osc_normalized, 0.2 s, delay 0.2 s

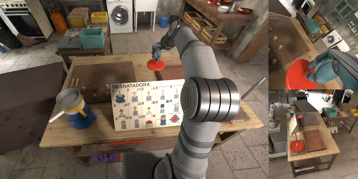R 561 -21 350, 0 -1 -100, 96 28 0, 8, tips 13 29 104, 18 48 105, 3 51 105. Base. Head -6 49. Camera 17 151 740, 66 -7 -75, -10 -99 0

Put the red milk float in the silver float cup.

[-0.036, 0.293, -0.014, -0.007, -0.001, 0.103, 1.00, 0.000, 0.000, 0.000, 0.000, 0.000, 0.000, 0.000, 0.000, 0.000, 0.000, 0.000, 0.000, 0.000, 0.000]
